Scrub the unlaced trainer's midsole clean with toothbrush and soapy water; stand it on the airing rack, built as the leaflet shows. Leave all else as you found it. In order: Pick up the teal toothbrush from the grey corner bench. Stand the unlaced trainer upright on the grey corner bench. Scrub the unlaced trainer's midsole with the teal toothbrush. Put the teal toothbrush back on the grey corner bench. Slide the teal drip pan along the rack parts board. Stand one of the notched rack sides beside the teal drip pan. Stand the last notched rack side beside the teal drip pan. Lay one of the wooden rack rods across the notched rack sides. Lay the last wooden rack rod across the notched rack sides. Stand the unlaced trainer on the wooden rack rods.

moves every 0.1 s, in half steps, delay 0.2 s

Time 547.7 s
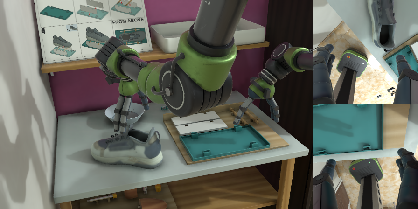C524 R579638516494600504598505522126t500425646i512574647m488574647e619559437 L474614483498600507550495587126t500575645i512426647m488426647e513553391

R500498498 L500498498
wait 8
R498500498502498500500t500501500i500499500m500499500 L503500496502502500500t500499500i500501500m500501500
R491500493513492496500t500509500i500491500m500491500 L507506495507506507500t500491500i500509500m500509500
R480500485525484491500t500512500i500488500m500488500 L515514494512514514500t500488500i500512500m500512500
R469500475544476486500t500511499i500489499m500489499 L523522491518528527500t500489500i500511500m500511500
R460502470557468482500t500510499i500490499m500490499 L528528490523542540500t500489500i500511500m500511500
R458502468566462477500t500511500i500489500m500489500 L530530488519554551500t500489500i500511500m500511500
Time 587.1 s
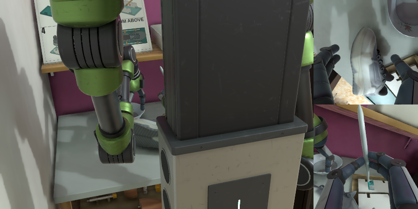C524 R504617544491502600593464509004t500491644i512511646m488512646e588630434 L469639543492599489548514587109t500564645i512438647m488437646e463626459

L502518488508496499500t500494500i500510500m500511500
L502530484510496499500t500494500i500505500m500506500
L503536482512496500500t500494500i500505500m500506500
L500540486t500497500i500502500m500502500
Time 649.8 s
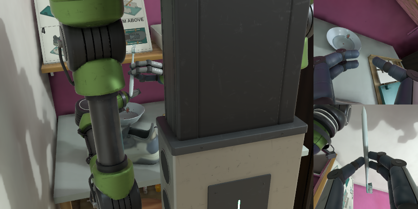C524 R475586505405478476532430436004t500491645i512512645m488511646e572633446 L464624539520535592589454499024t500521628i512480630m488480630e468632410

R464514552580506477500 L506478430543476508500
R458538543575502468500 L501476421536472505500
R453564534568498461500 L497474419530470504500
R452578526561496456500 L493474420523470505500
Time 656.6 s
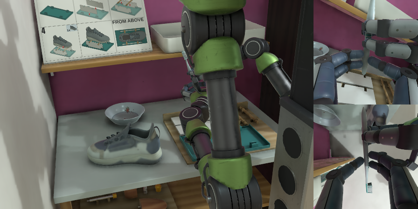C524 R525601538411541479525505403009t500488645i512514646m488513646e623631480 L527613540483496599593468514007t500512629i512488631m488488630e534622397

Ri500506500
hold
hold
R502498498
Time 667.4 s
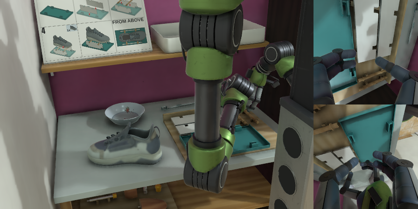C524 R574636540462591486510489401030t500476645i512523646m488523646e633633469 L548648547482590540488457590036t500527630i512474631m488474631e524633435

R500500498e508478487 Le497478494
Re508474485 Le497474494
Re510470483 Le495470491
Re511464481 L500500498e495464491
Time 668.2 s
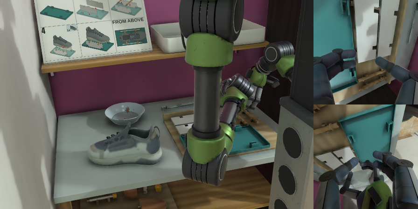C524 R574636540462591486510489401030t500476645i512523646m488523646e635626465 L549648547482590540488457590036t500527630i512474631m488474631e523625433

Re513446478 Le497446494
Re511444479 Le497446494
Re511444481 Le499446496
Re510444483 Le498446498
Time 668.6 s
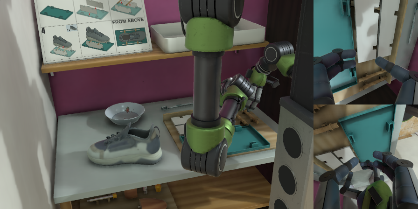C524 R574636540462591486510489401030t500476645i512523646m488523646e637617462 L548648547482590540488457590036t500527630i512474631m488474631e523617432

Re508444485 Le498446498
Re508444485 Le500446500
R500498498e508444487 Le500446500
Re506444489 Le500446502
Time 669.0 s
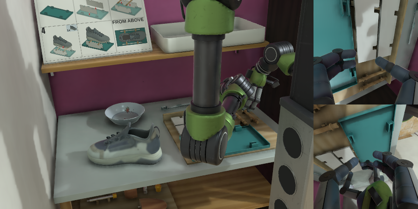C524 R574636540462591486510489401030t500476645i512523646m488523646e639608459 L549648547482590540488457590036t500527630i512474631m488474631e522608431

Re505444491 Le502446502
Re505444491 Le501446504
Re505444493 Le503446506
Re503444492 Le503446506
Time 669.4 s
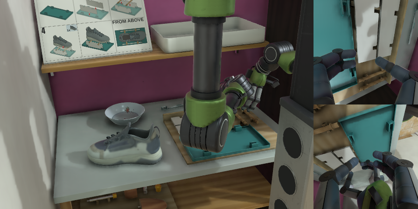C524 R574636540462591486510489401030t500476645i512523646m488523646e640599457 L548648547482590540488457590036t500527630i512474631m488474631e523599431

Re503444494 Le505446509
Re503450496 Le505452509
R500498498e500458498 L500496498e503458506
Re500466498 Le503468506
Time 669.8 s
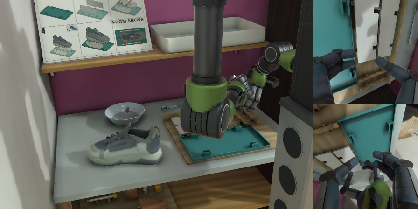C524 R574636540462591486510489401030t500476645i512523646m488523646e640590456 L549648547482590540488457590036t500527630i512474631m488474631e523590433

R500496498e500472498 Le503474505
Re500478500
hold
hold
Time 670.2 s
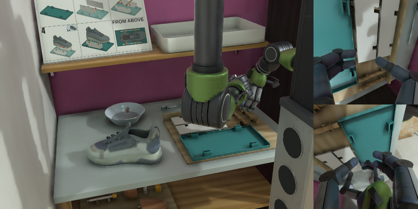C524 R574636540462591486510489401030t500476645i512523646m488523646e641583456 L548648547482590540488457590036t500527630i512474631m488474631e524584434

hold
hold
R503496494501504504500 L503494480499498492500t500506500i500494500m500494500
R503494492505506507500 L503494462496498485500t500514510i500486510m500486510
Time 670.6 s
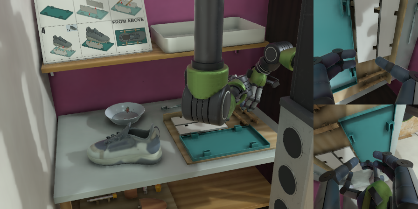C524 R574636540462591486510489401030t500476645i512523646m488523646e641581456 L549648547482590540488457590036t500527630i512474631m488474631e524582434

R506494487512506504500 L505496436491496481500t500519516i500484515m500484515
R504494484518502501500 L507498420485494480500t500515513i500488512m500488512
R502494484521502495500 L511508411480492483500
R502496486521502493500 L514516411480490487500t500504502i500495503m500495503
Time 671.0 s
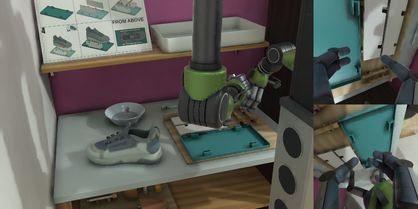C524 R575636539460591490507493401030t500476645i512523646m488523646e642581453 L549647540489592537484461591068t500543642i512459643m488459642e522582430

R499498490519504493500 L515522423481494493500
R499498494515502494500 L513522439484496496500t500501500i500497501m500497501
R499498496 L507514463
R500498498 L505508480494500499500
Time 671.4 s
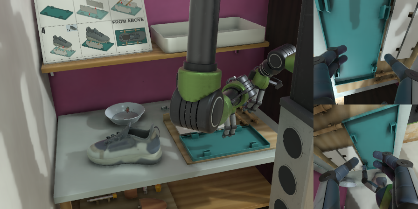C524 R575635537462593500506503400030t500476645i512523646m488523646e647580449 L551650528494596528477471593079t500549646i512453647m488453646e517580423

hold
hold
hold
hold
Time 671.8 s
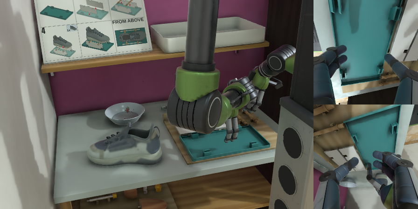C524 R575635537464593504506507400030t500476645i512523646m488523646e648580448 L552652523494597523477476594080t500549645i512452647m488452647e516580422

hold
hold
L500500502
hold
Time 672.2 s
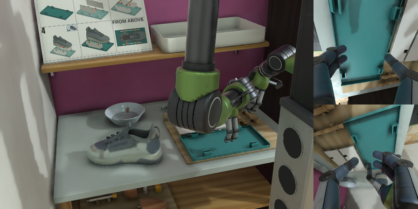C524 R575635537464593504506507400030t500476645i512523646m488523646e648580448 L552652523494597523477476594080t500549645i512452647m488452647e516580422

hold
hold
L500498498
hold
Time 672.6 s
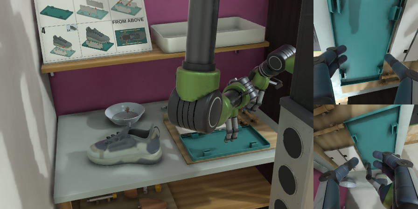C524 R575635537464593504506506400030t500476645i512523646m488523646e648580448 L552652523494597523477476594080t500549645i512452647m488452647e516580423

L500500498
L503510496494500499500
L505522497486500498500
L505532497477502495500
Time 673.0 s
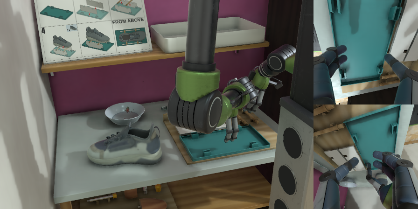C524 R575635537464593504506506400030t500476645i512523646m488523646e648580448 L552652523494597523477476594080t500549645i512452647m488452647e516580423

L505540497475502494500
L505540495478502495500
L505534493486500496500
L504524484
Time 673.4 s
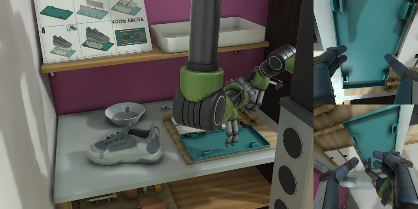C524 R575635537464593504506506400030t500476645i512523646m488523646e648580448 L553658523497599511477488597080t500549645i512452647m488452647e519581426

L505516477
L507508467
L507504463
L508502457
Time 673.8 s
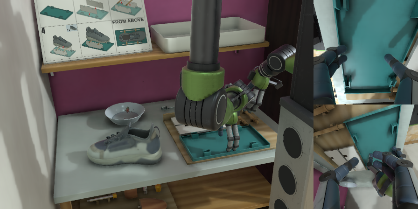C524 R575635537464593504506506400030t500476645i512523646m488523646e648580448 L554662520498600507477493597079t500549645i512453647m488453647e520581427

L510500457i500497500m500498500
L510500457
L510500459i500496500
L506498471i500495500
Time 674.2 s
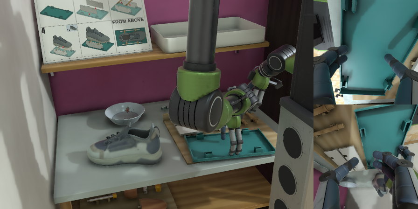C524 R575635537464593504506506400030t500476645i512523646m488523646e648580448 L556662514498600507477493597079t500549645i512455647m488452647e517580424

L504494486
L500482500
L499470508i500499500
L497462510i500500499
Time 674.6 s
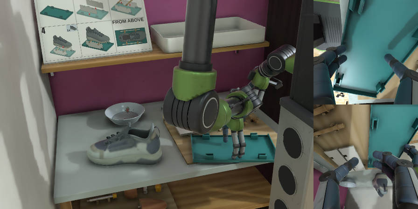C524 R575635537464593504506506400030t500476645i512523646m488523646e648580448 L557662509498600507477493597080t500549645i512452647m488452647e514580422

L496462512i500501500
L487466522500498500500
L478472539498498500500
L465474566497496495500
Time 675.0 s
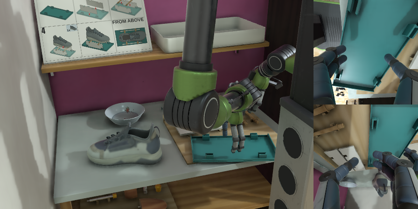C524 R575635537464593504506506400030t500476645i512523646m488523646e648580448 L556656511498600507477493597080t500549645i512451646m488452647e514580421

L454478584493498491500
L446484599493502491500
L443492605493506495500
L443500605492504501500
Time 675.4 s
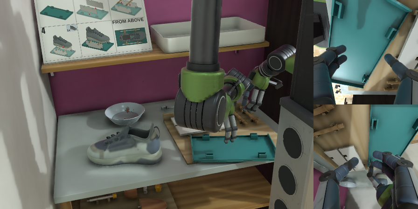C524 R575635537464593504506507400030t500476645i512523646m488523646e648580448 L550652522502600504475497597080t500549645i512452647m488452647e519581424

L447508604491500505500
L455516589493498507500
L466520568
L478516539
